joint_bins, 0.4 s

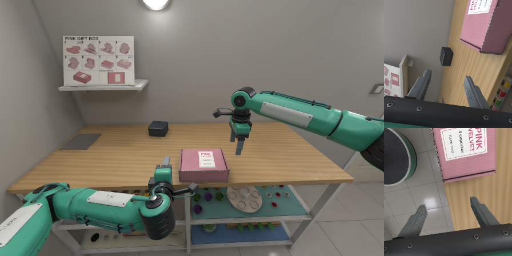R joints 100 32 -90 87 98 -95 -38, 644 -154 214, 0 -1 -100, 100 6 0, 80. L joints 62 33 -81 139 -10 -111 -9, 525 118 189, 96 12 -26, -26 -1 -97, 60. Torso joints 628. Base. Head 3 30. Camera 146 5 584, 86 5 -50, 5 -100 0

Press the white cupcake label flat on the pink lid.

done
